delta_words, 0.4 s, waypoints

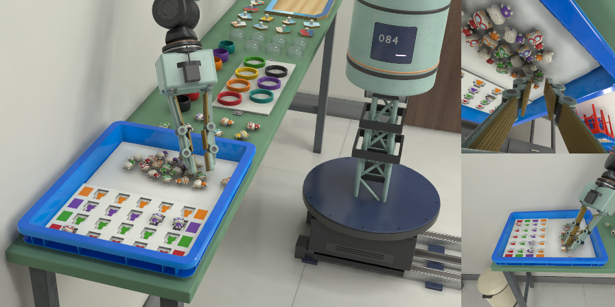R -44 796 1300, 18 81 -56, 95 -1 31, 27. Camera 847, 1 51 86, 100 -3 0

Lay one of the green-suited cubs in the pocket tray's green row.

R right 3 down 11 near 8
